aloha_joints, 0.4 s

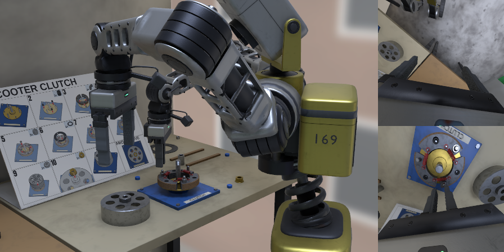R joints 101 56 -112 115 -91 75 -128, 398 -233 92, 2 0 -100, -11 99 0, 18. L joints -13 129 34 123 -50 82 -133, 319 248 297, 0 0 -100, 0 100 0, 110. Torso joints 432. Base. Camera -76 1138 618, 26 -92 -28, -96 -27 -1
[-0.232, 2.251, 0.595, 2.152, -0.867, 1.430, -2.326, 1.00, 1.758, 0.981, -1.955, 2.012, -1.590, 1.311, -2.237, 0.17, 0.432, 0.000, 0.000, 0.000]

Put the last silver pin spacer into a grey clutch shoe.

[-0.231, 2.251, 0.596, 2.150, -0.865, 1.432, -2.326, 1.00, 1.818, 1.232, -1.968, 1.989, -1.675, 1.298, -2.269, 0.19, 0.431, 0.000, 0.000, 0.000]
